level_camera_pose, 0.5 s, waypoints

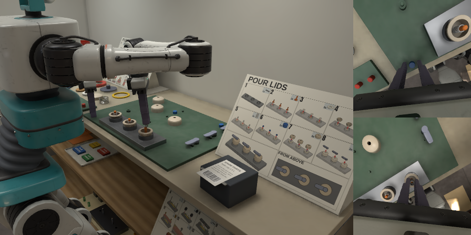R -114 426 999, 9 100 -1, 1 -1 -100, 14. L -380 498 1248, 1 100 1, 35 0 -94, 34. Base. Camera 528, 0 39 92, 100 1 0
R472607500509600499501499400014 L405624562501600501535500406034 B500500500

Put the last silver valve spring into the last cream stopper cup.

R471614500509600500501500400010 L405626562501600501535500406034
